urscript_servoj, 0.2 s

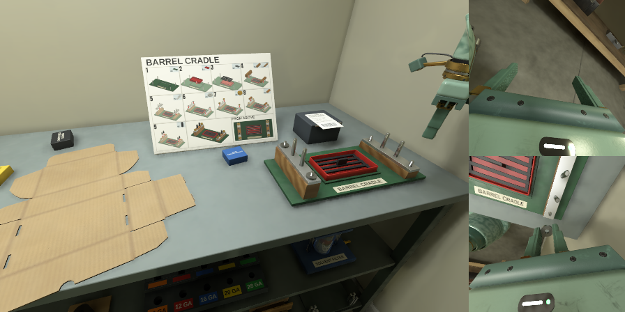R joints 139 61 -117 54 -124 127 -86, 543 -579 1001, 0 0 -100, 51 -86 0, 22. L joints -1 26 -47 36 78 -77 45, -113 357 383, -86 -8 -51, -27 91 31, 110. Torso joints 184. Base. Head -14 34. Camera 224 -21 1234, 80 -20 -56, -25 -97 0
servoj([2.4347, 1.0640, -2.0420, 0.9365, -2.1687, 2.2164, -1.4948]) # right
rq_move(204) # right
servoj([-0.0228, 0.4533, -0.8167, 0.6260, 1.3629, -1.3510, 0.7917]) # left
rq_move(0) # left
set_torso([0.184])
set_base([0.000, 0.000, 0.0000])
set_head([-0.2483, 0.5992])

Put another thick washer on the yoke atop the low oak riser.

servoj([2.3361, 1.0996, -1.9927, 0.9676, -2.1266, 2.1098, -1.4234]) # right
rq_move(254) # right
set_base([0.000, 0.000, 0.0001])
